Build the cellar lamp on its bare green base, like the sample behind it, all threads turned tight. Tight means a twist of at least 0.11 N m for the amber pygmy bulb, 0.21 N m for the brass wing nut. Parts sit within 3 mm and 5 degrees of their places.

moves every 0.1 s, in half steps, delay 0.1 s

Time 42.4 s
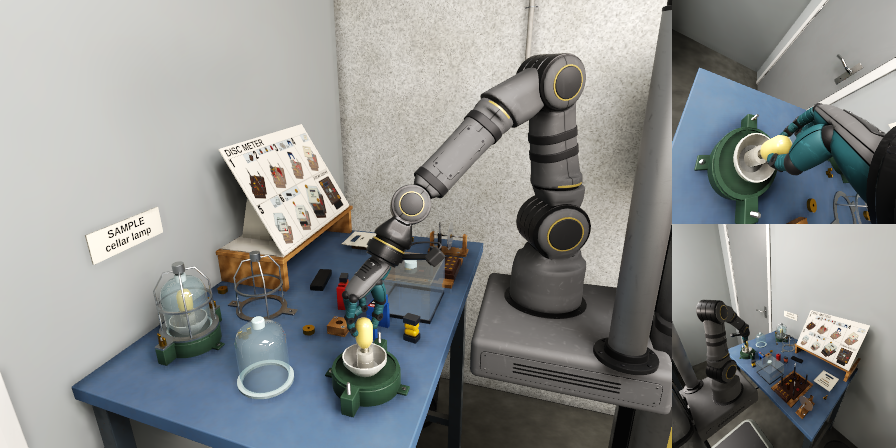C519 R509606416500600499409500459014t512522604i512559605m505538552e593514451

R500500500500548500500
R500500500500548500500
R500500500502552499500t502511497
R498500501502572499500
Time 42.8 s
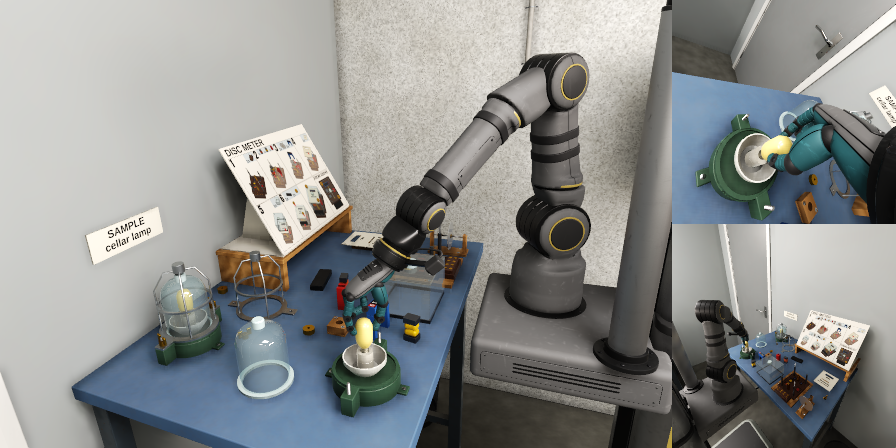C519 R509606416501600498401500486013t512523604i512559605m505538552e593514450

R496500501504592501500
R496500501503614501500
R496500501503630503500
R496500501503642501500
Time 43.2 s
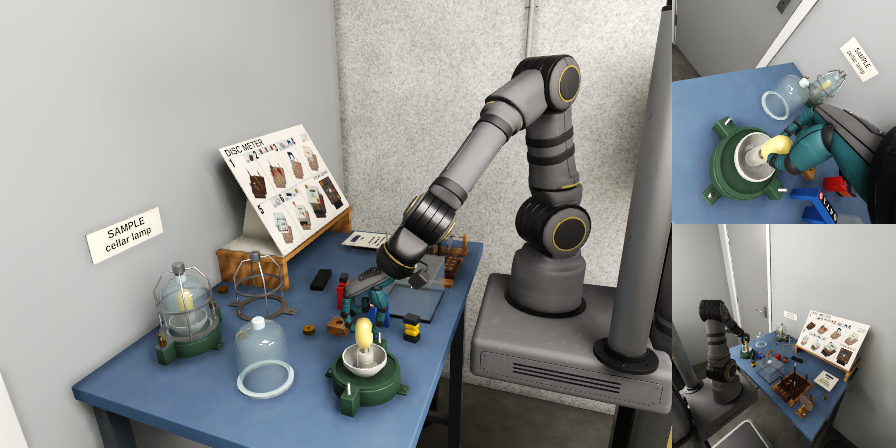C519 R509606416500600498409501541013t512523604i512560605m505538552e587515448

R497500503504648501500
R497500503504650499500
R499500503504650499500
R499500503503650497500
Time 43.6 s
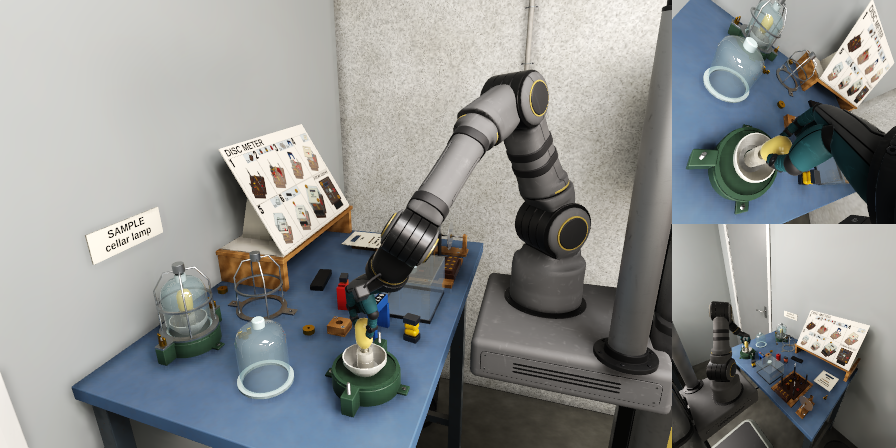C519 R508606416499600498468501595014t512522604i512559605m505538552e571522441

R501500504503650497500
R501500504501638497500
R501500504501620497500
R501500502t501506499i501493498
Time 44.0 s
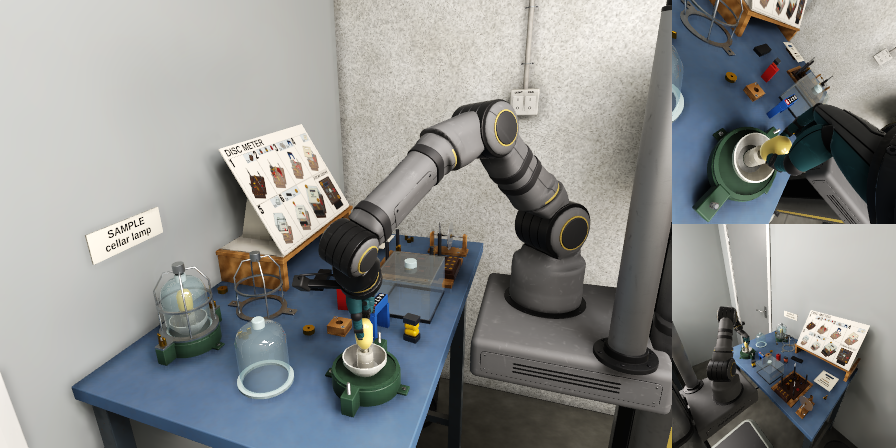C519 R508606417499600500544501590014t513521604i512558605m505538552e559532436

R501500502501512497500t499500500i500501500
R500500500500448500500t500499500
R502500499500398500500t500499500i500502500
R502498499500370500500t500498500i500502500
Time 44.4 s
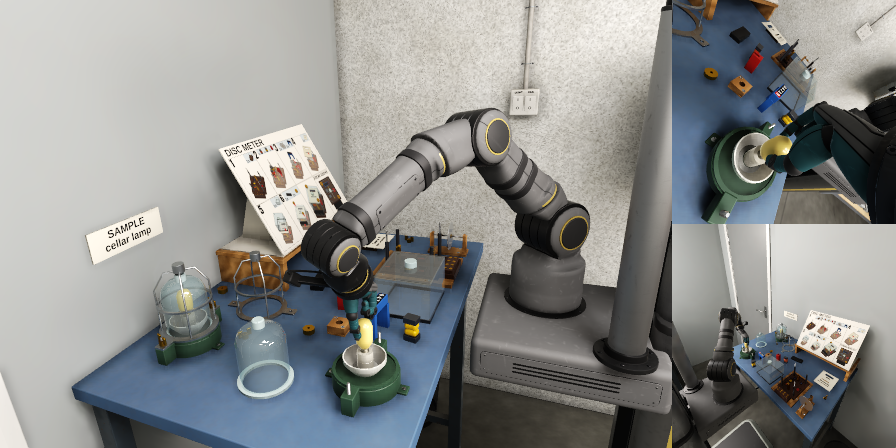C519 R508606417500600500535501594017t513520604i512560605m505538552e560531436

R503498501500356500500t499497500i500503500
R503498501501352502500i500503500
R503498503501350502500t500497500m500499504
R503498501501350502500m500498506
